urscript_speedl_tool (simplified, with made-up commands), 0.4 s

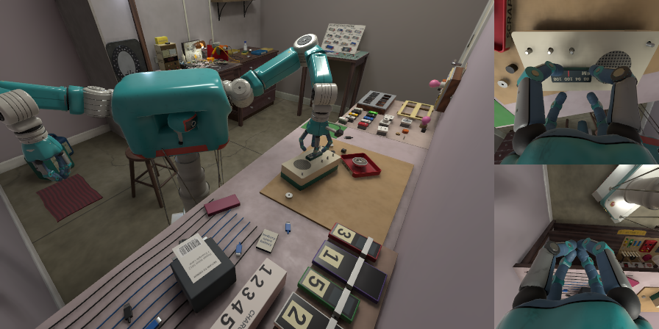R -561 421 520, 1 100 0, 99 -1 16, 5, tips 0 -9 124, 9 0 124, 0 9 123, -9 0 123. L 244 489 737, 0 100 -1, -17 -1 -99, 52, tips 0 33 123, 34 0 123, 0 -33 123, -33 0 123. Base. Camera 598, -1 60 80, 100 2 0

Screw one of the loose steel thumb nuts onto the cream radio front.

right: speedl(in_tool([0.000, 0.000, 0.000, 0.00, 0.00, 0.00]), a=5)
right: rq_move(247)
right: set_thumb([0.000, 0.000, 0.000])
right: set_index([0.000, 0.000, 0.000])
right: set_middle([0.000, 0.000, 0.000])
right: set_ring([0.000, 0.000, 0.000])
left: speedl(in_tool([-0.050, 0.106, -0.006, 0.00, 0.00, -0.02]), a=5)
left: rq_move(181)
left: set_thumb([0.000, -0.016, 0.000])
left: set_index([-0.019, 0.000, 0.000])
left: set_middle([0.000, 0.016, -0.001])
left: set_ring([0.017, 0.000, -0.001])
set_base([0.000, 0.000, 0.000])
